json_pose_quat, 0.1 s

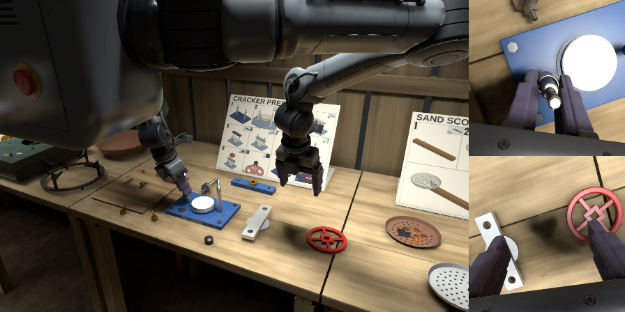R 399 -305 153, 30 -5 -95, -16 -99 0, 84. L 381 54 70, 31 -18 -93, -49 -87 1, 22. Base. Camera -368 -486 595, 82 40 -42, 43 -90 -2
{"right": {"position": [0.399, -0.305, 0.153], "rotation": [0.014, 0.985, -0.081, 0.151], "gripper": 0.084}, "left": {"position": [0.381, 0.054, 0.070], "rotation": [0.050, 0.951, -0.249, 0.174], "gripper": 0.022}, "base": [0.000, 0.000, 0.000]}

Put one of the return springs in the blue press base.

{"right": {"rotation": [0.014, 0.985, -0.080, 0.150], "gripper": 0.085}, "left": {"position": [0.380, 0.054, 0.057], "rotation": [0.051, 0.951, -0.250, 0.173], "gripper": 0.000}}
